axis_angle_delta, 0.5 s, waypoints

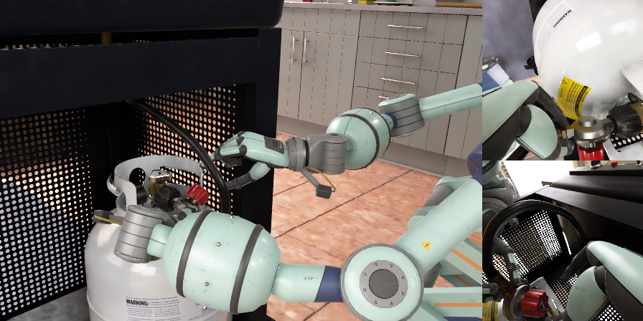R 556 301 608, 76 30 -57, 29 62 72, 36, tips 15 12 124, 15 81 125, 6 44 74, -10 40 66. L 556 370 543, 29 -95 16, 6 18 98, 16, tips 15 -33 124, 20 -65 125, 6 -64 126, -13 -58 122. Camera 67 973 922, 52 -79 -32, -83 -55 3

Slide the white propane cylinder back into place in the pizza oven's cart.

right position: 0.0 0.0 0.0; gripper: 3.6; thumb: 0.0 0.0 0.0; index: 0.0 0.0 0.0; middle: 0.0 0.0 0.0; ring: 0.0 0.0 0.0
left position: 0.0 0.0 0.0; gripper: 4.9; thumb: 0.0 1.8 0.0; index: 0.1 -1.8 0.0; middle: -0.2 -1.6 -0.1; ring: 0.0 -2.1 0.0
